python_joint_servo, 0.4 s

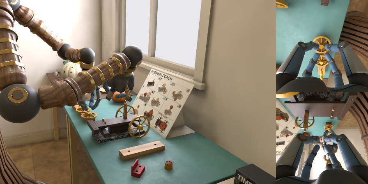R joints 86 44 -89 115 90 -91 -110, 518 -236 224, -4 71 -71, -74 46 50, 31, tips 0 -25 178, 25 0 179, 0 25 179, -25 0 179. L joints 33 50 -103 117 48 -98 139, 443 -26 91, 0 0 -100, -61 -79 0, 33, tips 0 26 178, 26 0 179, 0 -26 179, -26 0 179. Torso joints 463. Base. Camera 196 -1237 546, 39 87 -29, 91 -40 3
right.servo_j([1.507, 0.776, -1.553, 2.014, 1.567, -1.584, -1.914])
right.gripper.move(0.031)
right.move_thumb(0.000, -0.025, 0.178)
right.move_index(0.025, 0.000, 0.179)
right.move_middle(0.000, 0.025, 0.179)
right.move_ring(-0.025, 0.000, 0.179)
left.servo_j([0.568, 0.865, -1.802, 2.048, 0.843, -1.710, 2.426])
left.gripper.move(0.033)
left.move_thumb(0.000, 0.026, 0.178)
left.move_index(0.026, 0.000, 0.179)
left.move_middle(0.000, -0.026, 0.179)
left.move_ring(-0.026, 0.000, 0.179)
torso.move(0.463)
base.move(0.000, 0.000, 0.000)

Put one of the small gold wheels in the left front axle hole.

right.servo_j([1.506, 0.776, -1.553, 2.014, 1.567, -1.584, -1.913])
right.gripper.move(0.030)
right.move_thumb(0.000, -0.026, 0.178)
left.servo_j([0.578, 0.846, -1.829, 2.009, 0.812, -1.675, 2.403])
left.move_index(0.027, 0.000, 0.179)
